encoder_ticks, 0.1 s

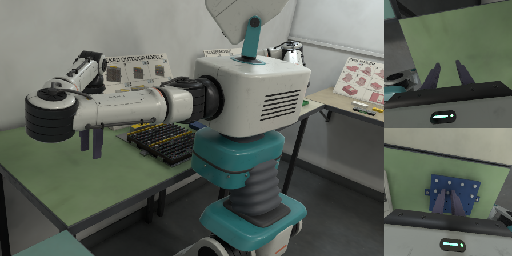R joints 114 56 -123 112 -82 74 -47, 422 -280 36, 0 0 -100, -99 -14 0, 18. L joints 83 90 -74 133 96 -96 -38, 300 360 91, 0 0 -100, 99 14 0, 50. Torso joints 287. Base. Camera -501 755 551, 66 -65 -38, -66 -74 13
3346,2689,647,3323,1111,2886,1509,18,2987,3072,1208,3565,3138,953,1612,50,287,0,0,2048

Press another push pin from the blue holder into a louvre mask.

3345,2688,647,3324,1108,2885,1512,0,2987,3072,1208,3565,3138,953,1612,50,287,0,0,2048
